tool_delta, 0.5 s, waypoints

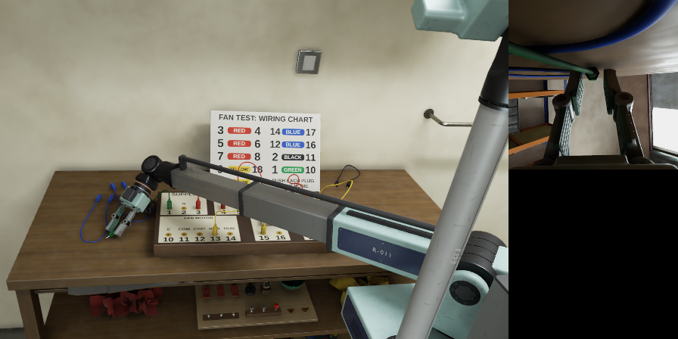R -354 864 1103, -42 59 -69, 85 0 -52, 23. Base. Camera 884, 4 49 87, 100 -9 0

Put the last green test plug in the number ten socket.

R496500495500500500477
